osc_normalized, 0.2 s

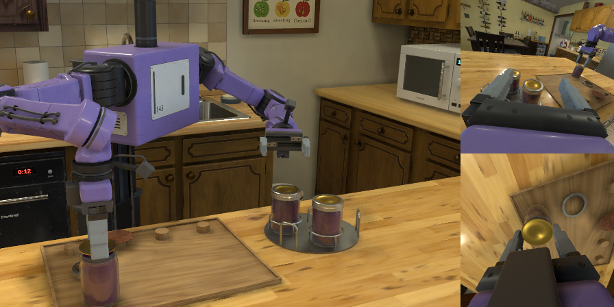R 368 -620 1044, 0 0 -100, -70 71 0, 63. L 508 -78 1096, 41 -91 0, -91 -41 0, 94. Camera 969 -1311 1471, -43 86 -28, 89 45 1

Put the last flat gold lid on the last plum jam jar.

[0.002, -0.001, -0.017, 0.000, 0.000, 0.000, -0.27, 0.000, 0.000, 0.000, 0.000, 0.000, 0.000, -1.00]
